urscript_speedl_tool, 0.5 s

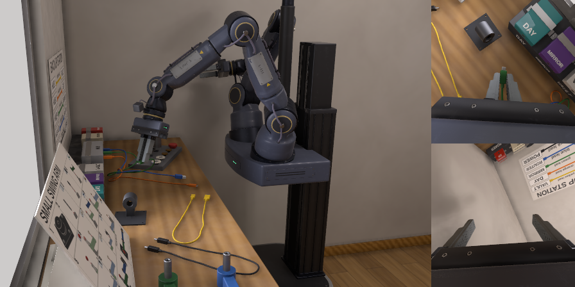R -58 228 2026, -99 14 -8, 3 -34 -94, 110. L -220 416 1323, -22 92 -33, -84 0 55, 12. Base. Camera 548, 0 27 96, 100 -1 0

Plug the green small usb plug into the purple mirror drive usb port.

speedl(in_tool([0.000, 0.000, 0.000, 0.00, 0.00, 0.00]), a=5) # right
rq_move(0) # right
speedl(in_tool([-0.032, 0.118, 0.071, -0.44, 0.01, 1.01]), a=5) # left
rq_move(239) # left
set_base([0.000, 0.000, 0.000])
